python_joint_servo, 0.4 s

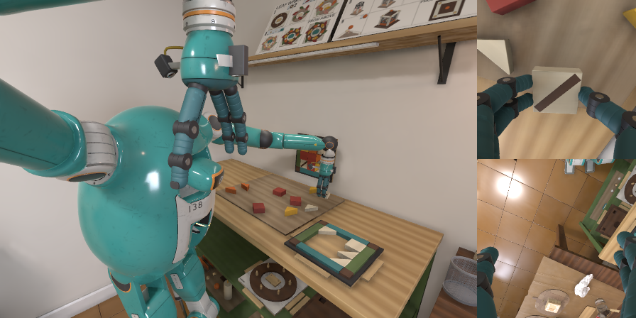R joints 121 84 -70 112 127 -109 -28, 327 -250 451, 0 0 -100, 0 100 0, 126, tips 0 -75 146, 12 74 147, -12 74 147. L joints 40 69 -23 66 -107 91 75, 457 567 75, 0 0 -100, 20 98 0, 47, tips 0 32 145, 12 -32 147, -12 -32 146. Torso joints 482. Base. Camera 472 -506 534, -38 88 -28, 92 39 0
right.servo_j([2.113, 1.470, -1.219, 1.949, 2.221, -1.900, -0.493])
right.gripper.move(0.126)
right.move_thumb(0.000, -0.075, 0.146)
right.move_index(0.012, 0.074, 0.147)
right.move_middle(-0.012, 0.074, 0.147)
left.servo_j([0.694, 1.210, -0.402, 1.144, -1.874, 1.580, 1.306])
left.gripper.move(0.047)
left.move_thumb(0.000, 0.032, 0.145)
left.move_index(0.012, -0.032, 0.147)
left.move_middle(-0.012, -0.032, 0.146)
torso.move(0.482)
base.move(0.000, 0.000, 0.000)

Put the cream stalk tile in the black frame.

right.servo_j([2.112, 1.470, -1.219, 1.949, 2.221, -1.900, -0.494])
left.servo_j([0.687, 1.201, -0.390, 1.205, -1.888, 1.606, 1.267])
left.gripper.move(0.032)
left.move_thumb(0.000, 0.022, 0.143)
left.move_index(0.012, -0.024, 0.145)
left.move_middle(-0.012, -0.024, 0.145)
